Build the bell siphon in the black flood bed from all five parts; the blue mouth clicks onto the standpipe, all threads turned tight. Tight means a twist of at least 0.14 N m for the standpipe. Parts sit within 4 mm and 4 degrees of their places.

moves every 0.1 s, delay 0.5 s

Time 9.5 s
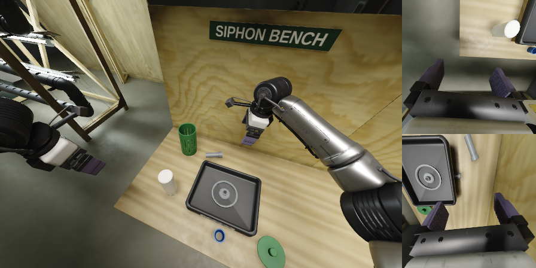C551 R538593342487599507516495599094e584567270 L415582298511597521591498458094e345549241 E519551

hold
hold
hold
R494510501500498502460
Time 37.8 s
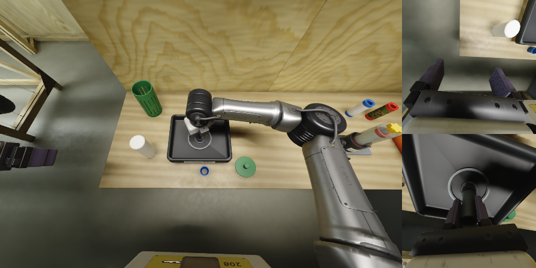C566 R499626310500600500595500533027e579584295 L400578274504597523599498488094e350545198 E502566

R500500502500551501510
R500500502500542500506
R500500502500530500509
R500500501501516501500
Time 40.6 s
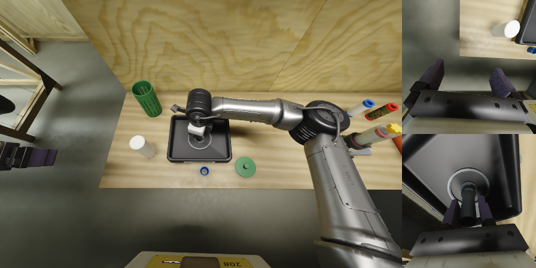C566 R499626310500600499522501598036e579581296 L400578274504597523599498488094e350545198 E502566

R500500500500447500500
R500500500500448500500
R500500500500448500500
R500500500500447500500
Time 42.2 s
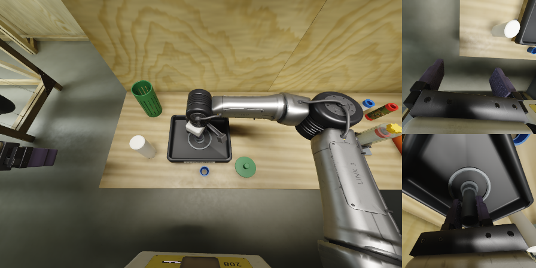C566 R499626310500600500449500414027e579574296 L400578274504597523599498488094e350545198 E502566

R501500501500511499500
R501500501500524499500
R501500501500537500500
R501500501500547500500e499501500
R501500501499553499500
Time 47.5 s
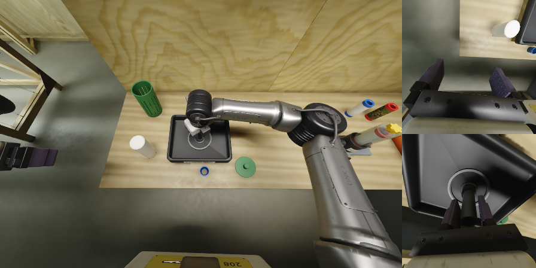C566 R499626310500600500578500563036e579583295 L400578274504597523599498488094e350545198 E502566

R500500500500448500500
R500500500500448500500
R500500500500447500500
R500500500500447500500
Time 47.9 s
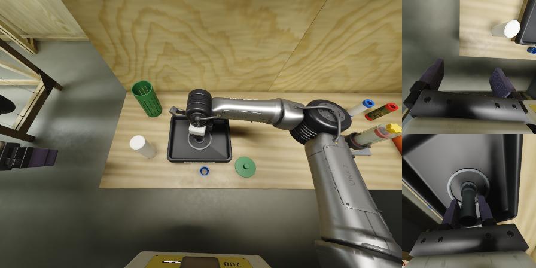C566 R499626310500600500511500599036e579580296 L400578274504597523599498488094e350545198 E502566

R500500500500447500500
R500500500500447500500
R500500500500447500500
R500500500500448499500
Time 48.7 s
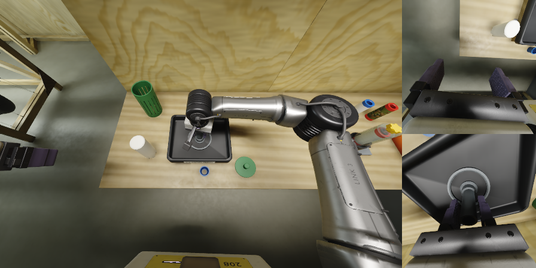C566 R499626310500600500401500511036e579576296 L400578274504597523599498488094e350545198 E502566

R500500500500470500500
R500500500500484500500
R500500500500494500500
hold
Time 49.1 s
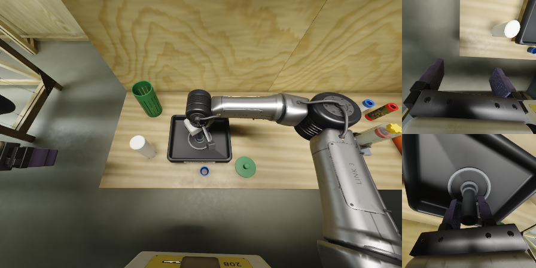C566 R499626310500600500422501438036e579574296 L400578274504597523599498488094e350545198 E502566

hold
R501500501500501500493
R501500501500501500504
hold
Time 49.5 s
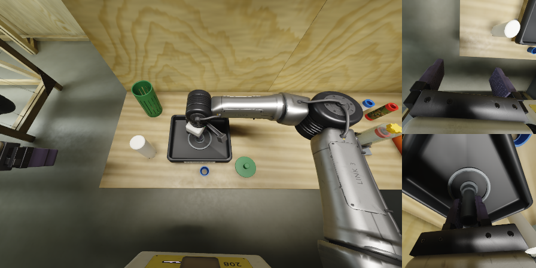C566 R499626310500600500450500413027e579573297 L400578274504597523599498488094e350545198 E502566

hold
R501500501500511500500
R501500501500523500500
R501500501500536500500
R501500501500547500500
R501500501500552500500
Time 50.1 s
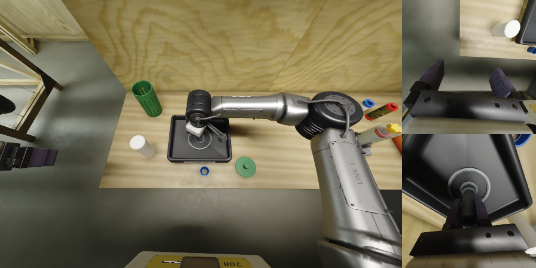C566 R499626310500600500450500413026e579573297 L400578274504597523599498488094e350545198 E502566

R501500500500553500500
R501500500500552500500e500500500
R500500500500552500500
R500500500500552501500
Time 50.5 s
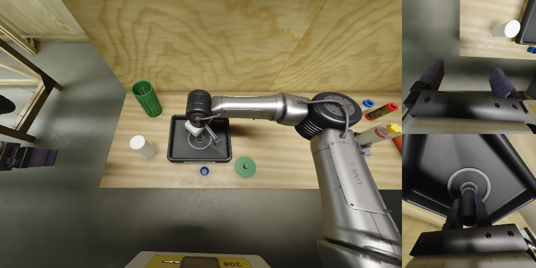C566 R499626310500600500426500433026e579574296 L400578274504597523599498488094e350545198 E502566

R500500500500552501500
R500500501500552500500
R500500501500552501500
R500500501500553501500
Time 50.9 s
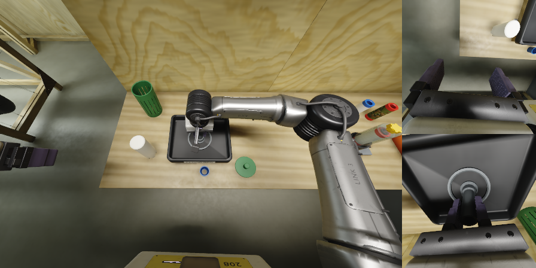C566 R499627310500600500400500503026e579575296 L400578274504597523599498488094e350545198 E502566

R500500501500552500500
R500500501500552501500
R500500501500552501500
R499500501500553500500
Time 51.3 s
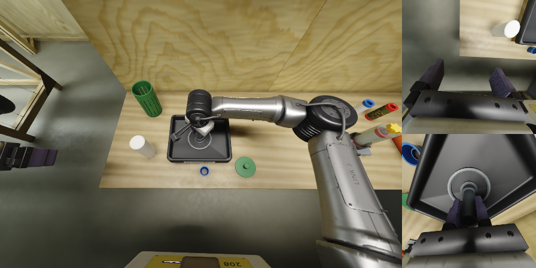C566 R499627310500600500431500572026e579577296 L400578274504597523599498488094e350545198 E502566

R499500502500553500500
R500500502500552500500
R500500502500552500500
R500500502500552500500
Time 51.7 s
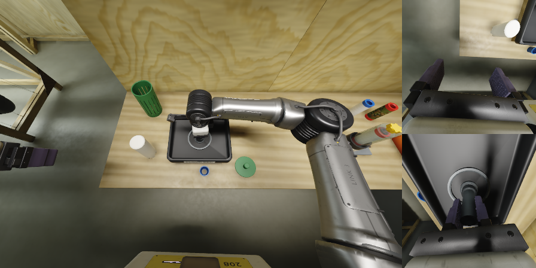C566 R499627310500600500501500600026e580580296 L400578274505597523599498488094e350545198 E502566

R500500502500552500500
R500500502500552500500
R500500502500553500500
R500500502500553500500
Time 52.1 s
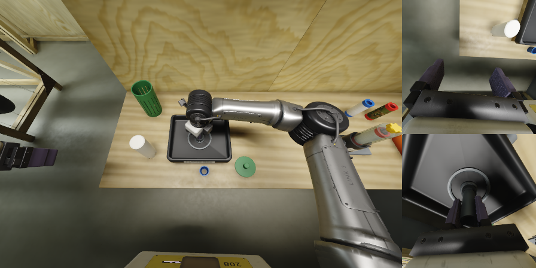C566 R499627310500600500571500570026e579582295 L400578274505597523599498488094e350545198 E502566

R500500501500553500500
R500500500500554500500
R499500499500552500500
R499500500500543500500
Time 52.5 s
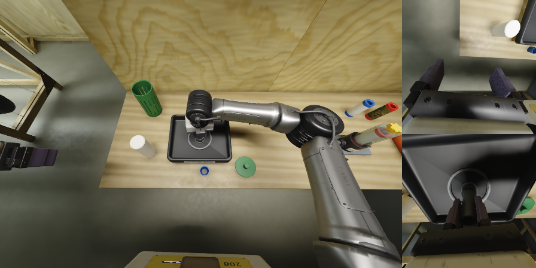C566 R499627310500600500600500501026e579585295 L400578274504597523599498488094e350545198 E502566

R500500501500532500500
R500500501500521500500
R499500501500513500500
R499500501500508500500
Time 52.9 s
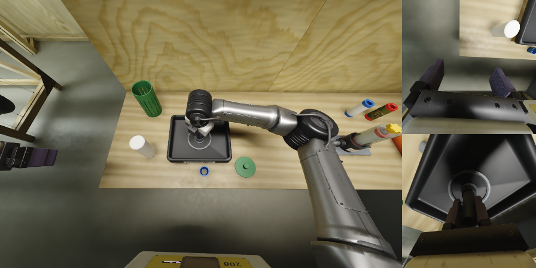C566 R499627310500600500572500431027e579589294 L400578274505597523599498488094e350545198 E502566

hold
hold
R500500501500500500500
hold
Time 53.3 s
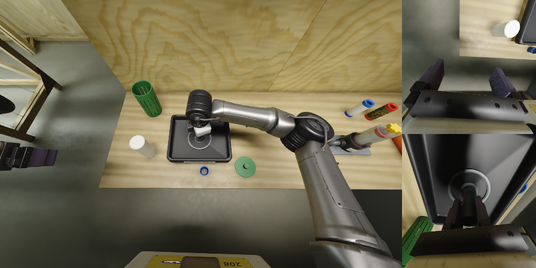C566 R499627310500600500532500405027e578592293 L400578274505597523599498488094e350545198 E502566

hold
hold
hold
hold
hold
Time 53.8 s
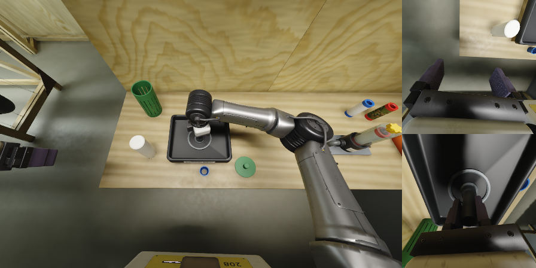C566 R499627310500600500527500404026e578592293 L400578274505597523599498488094e350545198 E502566

hold
R500500500500500500521
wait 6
R500496501
R499490501500501500500
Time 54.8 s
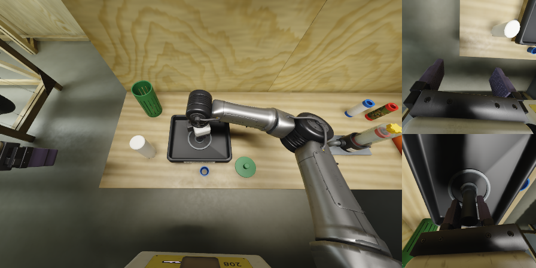C566 R499627310500600500527500404037e578592293 L400578274504597523599498488094e350545198 E502566

R499481500
R500474497500500500523e501484504
R502474491502496499500e502470506
R503479483504489497500e504464506
R504486476506484495500
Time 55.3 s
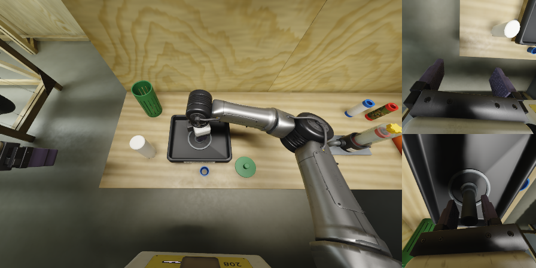C566 R499626310500600500527500404047e578592293 L400578274504597523599498488094e350545198 E502566

R504491472506483495500e501482502
R504495470506483495500e500478502
R504497470506483495500e498479502
R504499471505483495500e496487502
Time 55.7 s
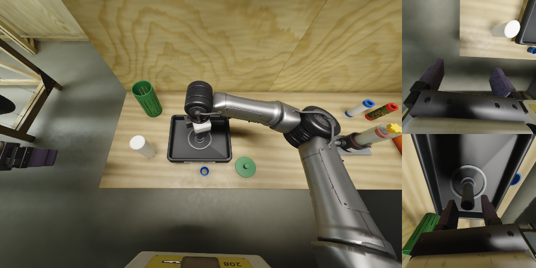C566 R499617308501600501528501404047e579584295 L400578274505597523599498488094e350545198 E502566

R504501470505483496500e493492501
R504505471506483496500
R504510473506483495500
R503516476506483495500
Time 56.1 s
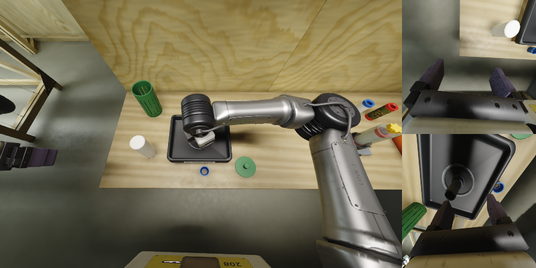C566 R501612297506599511551507414070e579573297 L400578274505597523599498488094e350545198 E502566

R502519479506483495500
R502523481506484495500
R502525483506484495500
R501526486505483495500
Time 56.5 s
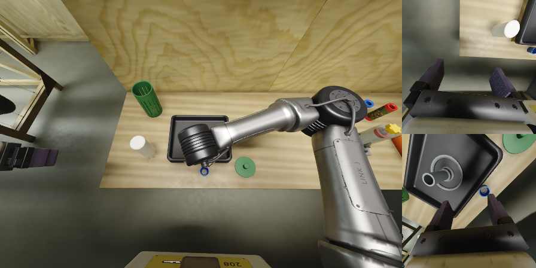C566 R503613284509597522571510431070e577570297 L400579274505597523599498488094e350545198 E502566

R501527488505483495500
R501528492506483496500e488510500
R501529498506483496500e491507500
R500525504506483495500e493501501
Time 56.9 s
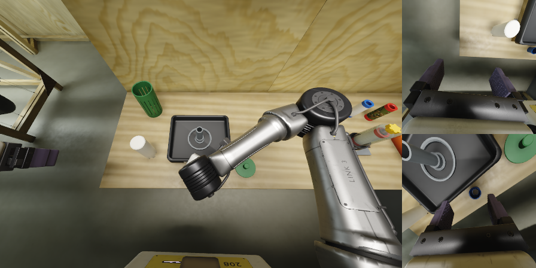C566 R504621275509594534587509452070e571573298 L400579274504597523599498488094e350545198 E502566

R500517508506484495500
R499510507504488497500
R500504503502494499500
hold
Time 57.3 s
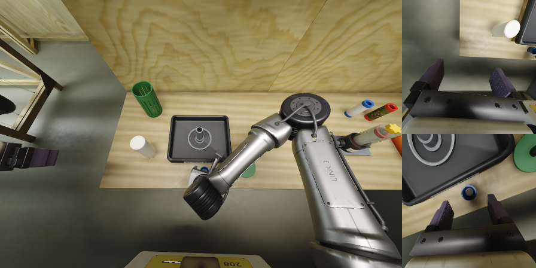C566 R504633269506590544597506476070e566577298 L400579274504597523599498488094e350545198 E502566

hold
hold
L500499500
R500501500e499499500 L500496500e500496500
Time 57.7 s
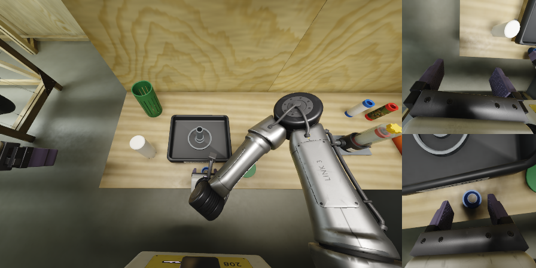C566 R504641272501586551600500499070e564577298 L400578274504597523599498488094e350545198 E502566

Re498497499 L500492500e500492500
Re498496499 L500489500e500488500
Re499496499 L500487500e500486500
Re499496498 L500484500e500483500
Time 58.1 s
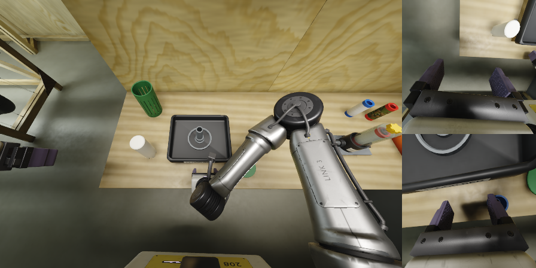C566 R504641272500585552600500500070e564576298 L400578274504597523599498488094e350545198 E502566

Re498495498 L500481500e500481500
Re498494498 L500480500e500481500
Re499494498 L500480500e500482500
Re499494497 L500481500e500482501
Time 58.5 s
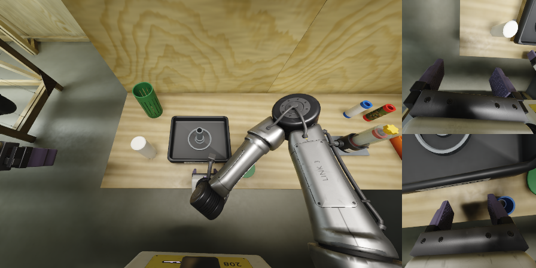C566 R504644272500585552600500500070e563578298 L400578274504597523599498488094e350545198 E502566

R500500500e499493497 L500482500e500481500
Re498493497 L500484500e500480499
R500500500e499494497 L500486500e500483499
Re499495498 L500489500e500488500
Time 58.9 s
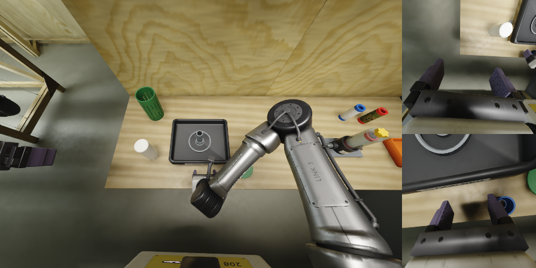C566 R504651272500586552600500500070e563583298 L400578274504597523599498488094e350545198 E502566

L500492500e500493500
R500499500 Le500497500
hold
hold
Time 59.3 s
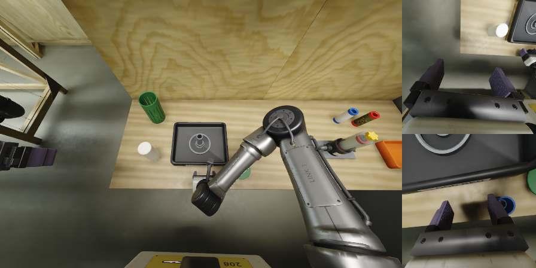C566 R504660272500585552600500500070e562589296 L400578274505597523599498488094e350545198 E502566

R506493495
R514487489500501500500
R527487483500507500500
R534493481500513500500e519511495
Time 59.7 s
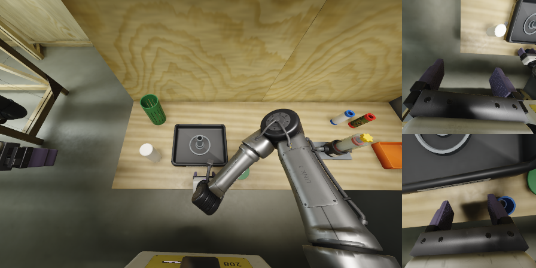C566 R504663272500585552600500500070e562591296 L400578274504597523599498488094e350545198 E502566

R527506490500515499500e516514495
R513515503500514499500e510515494
R503513507500509500500e505509496
R500505504500504500500
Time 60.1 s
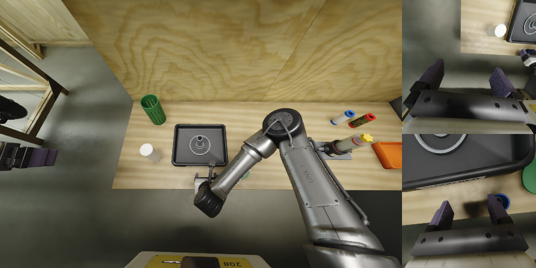C566 R507661270500586552600500500070e564590296 L400578274504597523599498488094e350545198 E502566

hold
hold
R501493497
R503487495
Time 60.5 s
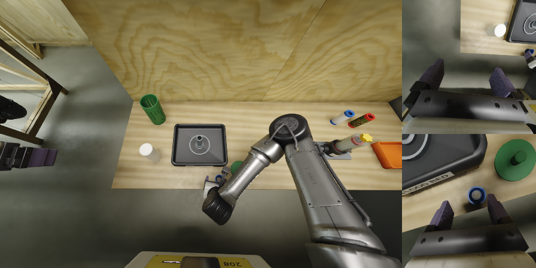C566 R518662266511586551598500480070e570596294 L400578274505597523599498488094e350545198 E502566

R507490493
R511498492500502500500
R509507497
R505512504499502500500
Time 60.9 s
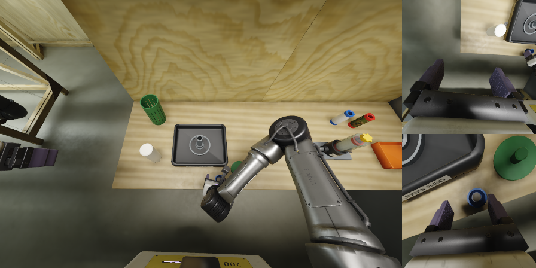C566 R518664267512586550597500476070e571597293 L400579274505597523599498488094e350545198 E502566

R502509506
hold
hold
hold
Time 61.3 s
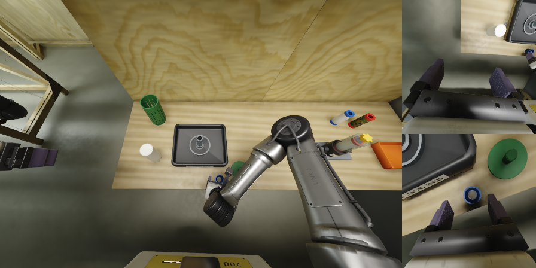C566 R520660264513586550597500475070e573596293 L400579274505597523599498488094e350545198 E502566

R501507504501500500497e499500500
R502515509501501500493e501502499
R502516510e503502499
R502513508500500500488
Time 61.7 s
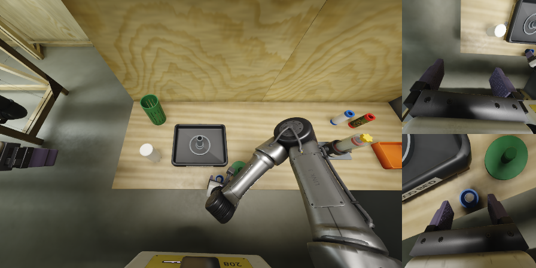C566 R522664265514586549596500474070e575597292 L400579274505597523599498488094e350545198 E502566

R502512507
R502511506
R501507504
hold
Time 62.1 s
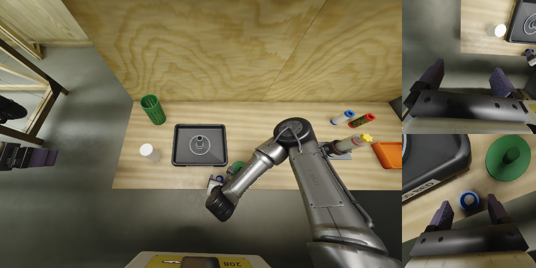C566 R522667267514586550596500473070e575598292 L400579274504597523599498488094e350545198 E502566

hold
R500499499500500500470
hold
R500500500
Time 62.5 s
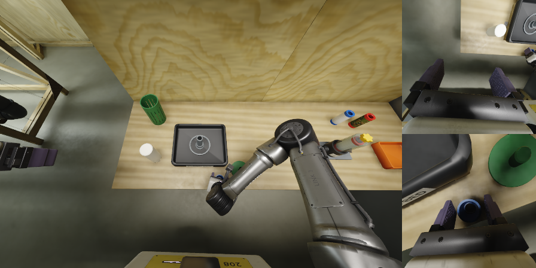C566 R523672270514586550596500473058e576599291 L400578274504597523599498488094e350545198 E502566

hold
hold
hold
hold
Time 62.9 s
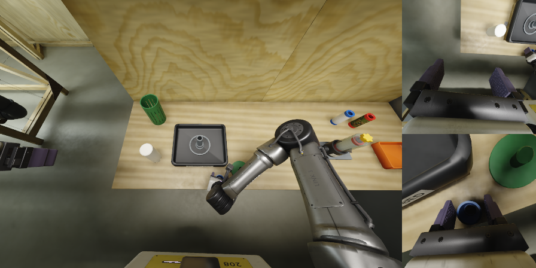C566 R523672270514586550596500473058e577599291 L400578274505597523599498488094e350545198 E502566

hold
R500498500
R500491500
R500481500
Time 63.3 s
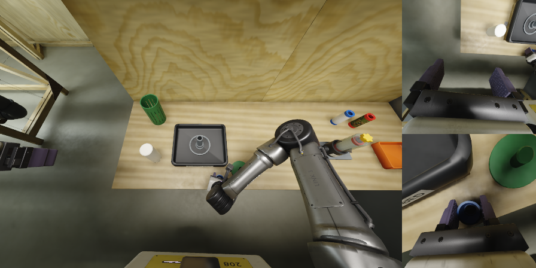C566 R523673270514586550596500473042e577599291 L400578274504597523599498488094e350545198 E502566

R499470502e502480507
R497462506500499500500e501473508
R491462515500493500500e501465509
R486467523500486500500e503459509
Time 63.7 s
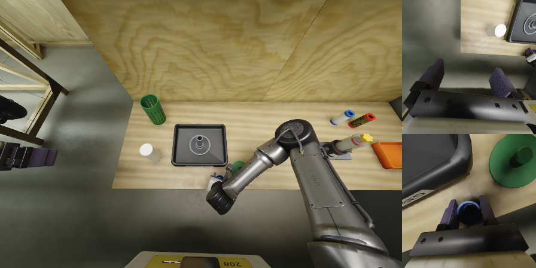C566 R523672270514586550596500473041e577599291 L400578274504597523599498488094e350545198 E502566

R482471528500483500500e503458507
R481473530500482500500e504459504
R481474531500483500500e505460502
R481475531500483501500e506464499
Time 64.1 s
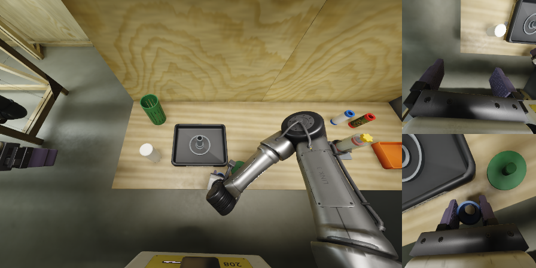C566 R522658272513586550597500475041e578591294 L400578274505597523599498488094e350545198 E502566

R481476531500482501500e507464498
R481475531500482500500
R480474531500483500500
R481477529500483501500
